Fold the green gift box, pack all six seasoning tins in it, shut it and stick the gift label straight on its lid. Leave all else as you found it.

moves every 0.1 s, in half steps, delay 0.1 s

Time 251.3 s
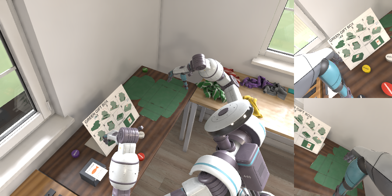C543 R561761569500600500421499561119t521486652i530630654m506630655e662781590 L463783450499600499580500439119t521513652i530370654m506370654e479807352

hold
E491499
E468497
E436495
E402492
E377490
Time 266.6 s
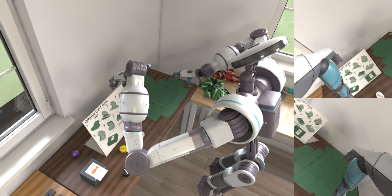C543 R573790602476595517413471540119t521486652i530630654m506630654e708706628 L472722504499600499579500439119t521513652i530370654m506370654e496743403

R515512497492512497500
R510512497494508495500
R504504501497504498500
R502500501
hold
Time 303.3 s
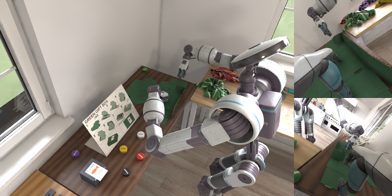C543 R582819656488597479450476417035t523520640i523596641m508554593e681754623 L538831583499600498449498414088t522515652i521368651m508445593e522787453

L502530501487500507500i501506502
Lt499499501
L500534500
L498538499i502506502
L498540499t500498501
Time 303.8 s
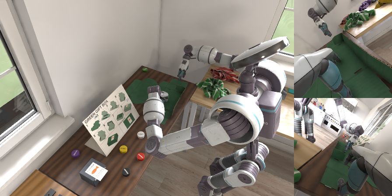C543 R582819656488597479450476417035t523520640i523596641m508554593e681754623 L538831584499600499449498414088t522515651i521369652m508445593e522787453

L500540500t499497501i502508503
L500542500i502510503
Li502511503
Li502512503
Lt499496501i502514504
Li502516505
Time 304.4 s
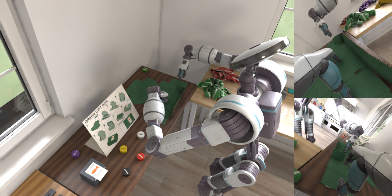C543 R582819656488597479450476417035t523520640i523596641m508554593e681754623 L538831584499600499449499414088t522516651i521370652m508445593e522787453

Lt500495502i503518505
L500544497t500494502
Lt499493502
L498544496
Lt499492502
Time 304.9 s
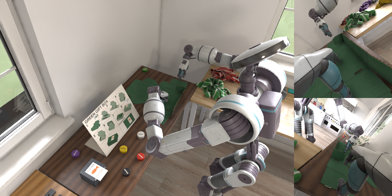C543 R582819656488597479450476417035t523520640i523596641m508554593e681754623 L538831584499600500449499414088t521516651i521371653m508445593e522788453

hold
Lt500491502
R495506506 Lt500491503
R487514517500494500500e469496504
R478524528500490500500
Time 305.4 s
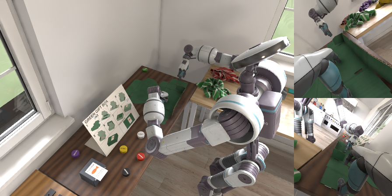C543 R582819657488597479451476416035t523520640i523596641m508554593e678754623 L538831584499600500449499414087t521515651i522371653m508445593e522788453

R478534528498490499500 Lt500491502
R483544522 L498546496
R490542513501496498500
R495534506
R496526505 Lt499494502
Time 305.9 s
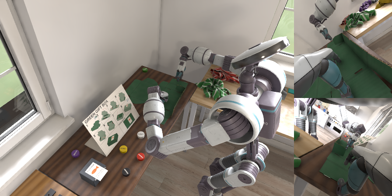C543 R578827661489597478456475414035t523520640i523596641m508554593e666756622 L538831584499600500449499414085t522513651i522371653m508445593e522788453

R496520505 Lt499495502
R496514505
hold
Lt500494502
hold
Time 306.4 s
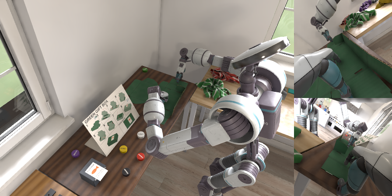C543 R578831661489597479456476413035t523520640i523596641m508554593e664757622 L538831584499600500449499414085t522514651i522371653m508445593e522788453

Lt500493501
Lt499494501
R498506506 Lt498497500
R495506509 L498546496t497504499
Lt497508498
hold
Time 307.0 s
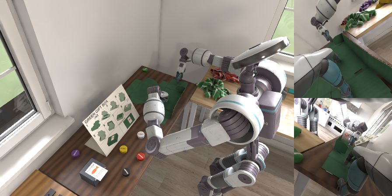C543 R578831662489597479456476413035t523520640i523596641m508554593e664757622 L538831584499600500449500414085t521514650i522371653m508445593e522788453

Lt498504498
Lt500500499
R498506503
L499546494t500501500
L499548494t500502500
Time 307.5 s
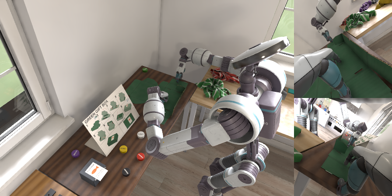C543 R578831662489597479456476413035t523520640i523596641m508554593e663757622 L538831584500600501449501414090t520519648i522371653m508445593e522788452

Lt501501500
Lt501498500
R496506505 Lt501499500
Lt501502500
hold
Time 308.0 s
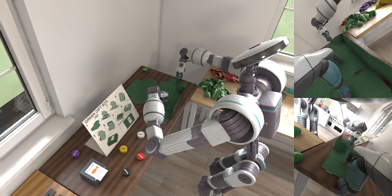C543 R578831662489597479456476413035t523520640i523596641m508554593e663757622 L538831584500600501449501414091t520519648i522371653m508445593e523788452

Lt502500500
hold
Lt502498500
Lt502501500
hold
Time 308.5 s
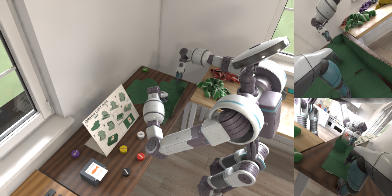C543 R578831662489597479456476413035t523520640i523596641m508554593e663757622 L538831584500600501449501414091t520520648i522371653m508445593e523788452

hold
Lt502499500i502516504
Lt502499500
Lt502500500
Lt501502500
hold
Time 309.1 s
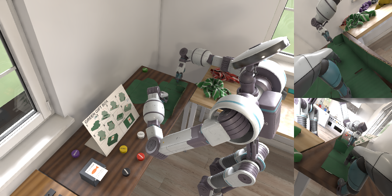C543 R578831662489597479456476413035t523520640i523596641m508554593e663757622 L538831584500600501449501414091t521520648i522371653m508445593e523788452

hold
Lt502499500
Lt502498500
Li501516504
hold
Lt501501500
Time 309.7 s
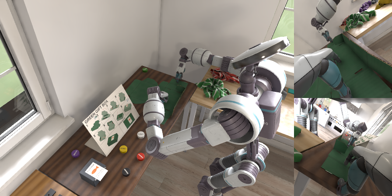C543 R578831662489597479456476413035t523520640i523596641m508554593e663757622 L538831584500600501449501414091t521520648i521371653m508445593e523788452

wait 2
Lt502500500
Lt502499500i502516504
R498506503
R499508502 Lt501501500
R500512503
R499514504
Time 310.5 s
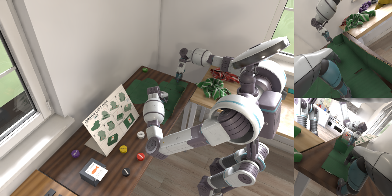C543 R578831661489597479456476413035t523520640i523596641m508554593e663757622 L538831584500600501449501414092t521520648i521371653m508445593e523788452

R498504503 Lt501500500
Li503516504
hold
Lt501501500
Lt500500501
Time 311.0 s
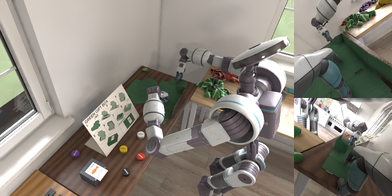C543 R578831661489597479456476413035t523520640i523596641m508554593e664757622 L538831584500600501449501414092t521521648i522372653m508445593e523788452

Lt500499501
R498506503 Lt500497501
R498508503 Lt500498500
hold
Lt500501500
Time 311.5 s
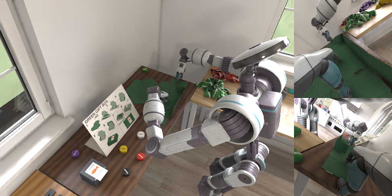C543 R578831661489597479456476413035t523520640i523596641m508554593e664757622 L538831584500600501449501414092t521521648i522371653m508445593e523788452

Lt500501500
hold
Li502516504
Lt500499500
Rt500499500
Lt500499500
R498508503t499499500 Lt500501500
R496508502t500499500
R496508499 Lt500500501
R492508494 Lt500498500
R490508490 Lt500497500
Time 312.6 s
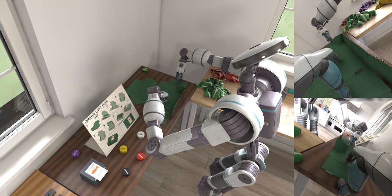C543 R578831661489597479456476413035t522520639i523596641m508554593e664757622 L538831584500600501449501414093t521521648i522372653m508445593e523788452

R490508490
R492508491 Lt500500501
R492510494497500500500 Lt500501500
hold
Rt501503499 Lt500499500
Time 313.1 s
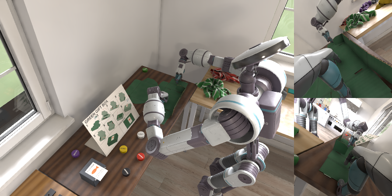C543 R577831659489597479456477413038t522518640i523596641m508554593e666758621 L538831584500600501449501414092t521521648i522372653m508445593e523788452

hold
hold
R494508498494500501500t501504499
R494504498493500502500
R493496499488500506500t501505499
R494488501481500508500t501505499
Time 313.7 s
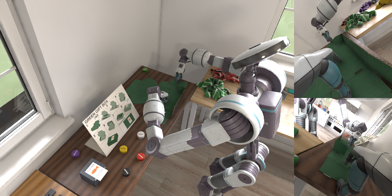C543 R576831659488597477456475414038t523518640i523596641m508554593e665758621 L538831584500600501449501414092t521521648i522372653m508445593e523788452

R494482501477500510500t501506498
R494484498479500511500
R492492497485500506500t501507497
hold
Rt501507497
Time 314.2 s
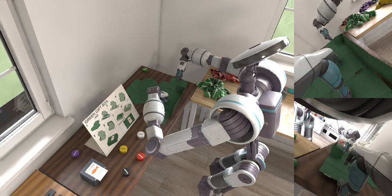C543 R577825659481591464458460419037t523518640i523596641m508554593e660758621 L538831584500600501449501414092t521521648i522372653m508445593e523788452

hold
hold
Rt501506498
hold
R492506491496498502500t501507498
R490492487491498505500
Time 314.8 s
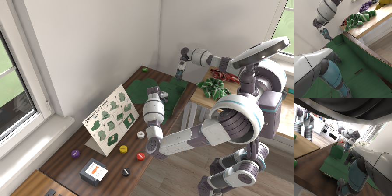C543 R577825659482592464458460419036t523519640i523596641m508554593e660758621 L538831584500600501449501414092t521521648i522372653m508445593e523788452

R486474482485500506500
R479468471486500505500t501507498
R474472462
R472480458e530504500
R472496458t500503501
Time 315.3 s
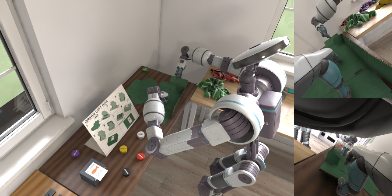C543 R574817654479589459460454421033t524523638i523596641m508554593e664758621 L538831584500600501449501414092t521521648i522372653m508445593e523788452

R478522470t500501502 Li502516504
R484542485t500499502 L496550495
R491544493t500498501
R491532493500500500500t499498501
R489502489504500498500
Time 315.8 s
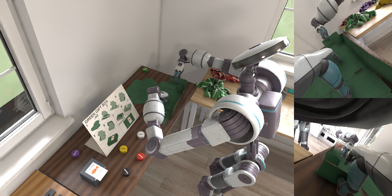C543 R570822647479588458460453421033t523522639i523596641m508554593e665762619 L538831584500600501449501414092t521521648i522372653m508445593e523788452

R485474481509500495500t498500500
R481462473513500493500
R477464467517500491500
R474470462519500489500t499503499e529476512 Li501516504
R473476459517500491500
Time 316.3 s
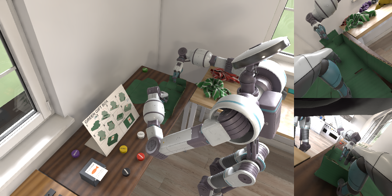C543 R567814641484593468457464417036t522519640i523596641m508554593e673759621 L538831584500600501449501414092t521521648i522372653m508445593e523788452

R471486455513498493500
R470494454508498496500t499503499 Lt499499501
R470500457502500497500m500499499
R474506462498500499500t498504499
R482512478497500500500m500498498 Lt500497501
